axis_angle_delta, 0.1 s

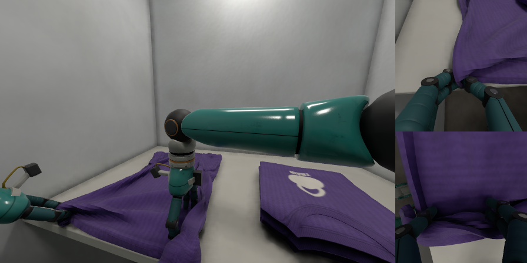R 480 68 21, 0 0 -100, 99 -16 0, 86, tips 0 -52 146, 12 51 147, -12 51 147. L 464 378 28, 66 -20 -72, -28 -96 1, 0, tips 0 5 146, 12 -4 148, -12 -6 147. Base. Head 5 10. Camera 201 8 292, 98 9 -17, 9 -100 0

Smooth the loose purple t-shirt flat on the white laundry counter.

right position: -0.1 -0.6 0.0; gripper: 8.7; index: 0.0 0.0 0.0; middle: 0.0 0.0 0.0
left position: 0.0 0.0 0.0; thumb: 0.0 -3.4 -2.4; index: 0.0 2.7 -1.7; middle: 0.0 2.6 -1.5
base: 0.0 0.0 0.0
head: 0.0 -0.1
